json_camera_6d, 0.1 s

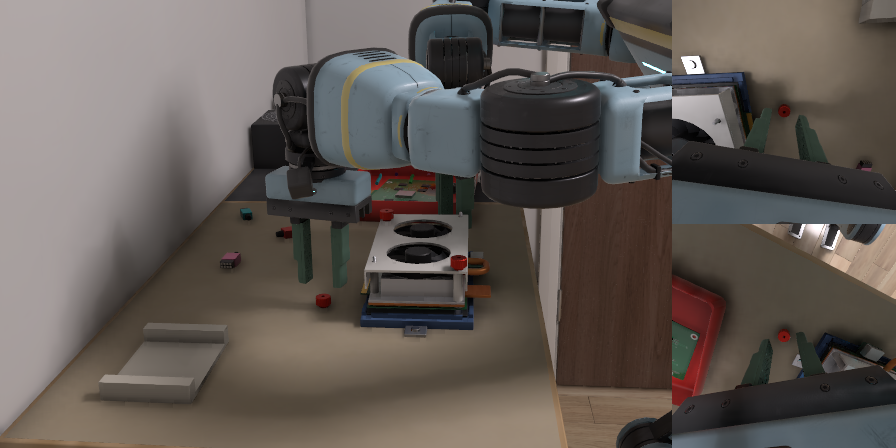R 163 -10 1207, 4 95 31, 46 26 -85, 33. L -16 58 1020, 4 95 31, -91 -9 40, 33. Base. Camera 409, -4 -95 -31
{"right": {"position": [0.163, -0.010, 1.207], "rotation": [0.886, -0.179, 0.427, 0.461, 0.255, -0.850], "gripper": 0.033}, "left": {"position": [-0.016, 0.058, 1.020], "rotation": [-0.410, 0.295, -0.863, -0.911, -0.090, 0.402], "gripper": 0.033}, "base": [0.000, 0.000, 0.000]}

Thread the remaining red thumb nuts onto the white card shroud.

{"right": {"position": [0.164, 0.010, 1.214], "rotation": [0.887, -0.172, 0.429, 0.461, 0.260, -0.848], "gripper": 0.033}, "left": {"position": [-0.015, 0.079, 1.026], "rotation": [-0.411, 0.296, -0.862, -0.911, -0.091, 0.403], "gripper": 0.033}, "base": [0.000, 0.000, 0.000]}
